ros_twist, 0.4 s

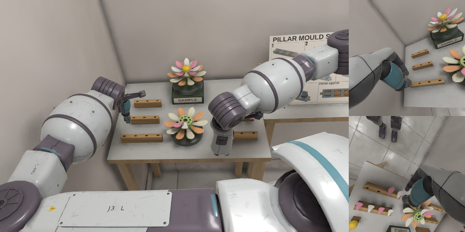R 510 164 119, 75 -22 -63, -53 38 -76, 6, tips 21 40 153, 23 77 155, 9 55 93. L 683 480 171, 0 0 -100, -100 0 0, 5, tips 21 -40 153, 24 -76 155, 8 -55 93. Base. Camera -100 410 928, 68 -10 -72, -25 -96 -11

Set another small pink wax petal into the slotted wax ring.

right_twist: {linear: {x: -0.015, y: -0.080, z: -0.082}, angular: {x: -0.02, y: -0.03, z: 0.02}}
right_gripper: {position: 0.005}
right_thumb: {thumb_x: 0.000, thumb_y: 0.000, thumb_z: 0.000}
right_index: {index_x: 0.000, index_y: 0.000, index_z: 0.000}
right_middle: {middle_x: 0.000, middle_y: 0.000, middle_z: 0.000}
left_twist: {linear: {x: 0.000, y: 0.000, z: 0.000}, angular: {x: 0.00, y: 0.00, z: 0.00}}
left_gripper: {position: 0.005}
left_thumb: {thumb_x: 0.000, thumb_y: 0.000, thumb_z: 0.000}
left_index: {index_x: 0.000, index_y: 0.000, index_z: 0.000}
left_middle: {middle_x: 0.000, middle_y: 0.000, middle_z: 0.000}
cmd_vel: {linear: {x: 0.000, y: 0.000}, angular: {z: 0.000}}
